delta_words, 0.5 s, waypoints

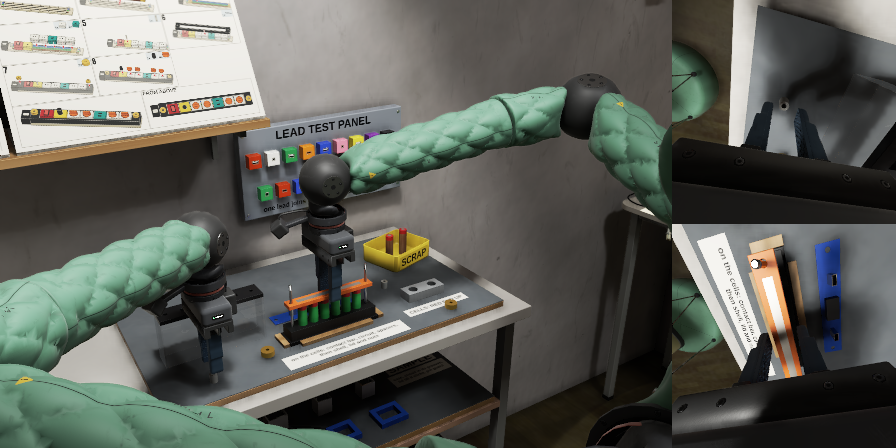R -28 564 1042, 0 100 0, -49 0 87, 31. L -215 600 885, 0 100 0, -49 0 87, 27. Camera 656, -1 39 92, 100 3 0

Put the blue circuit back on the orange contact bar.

R left 14 up 26 away 25 tipaway 0 L right 0
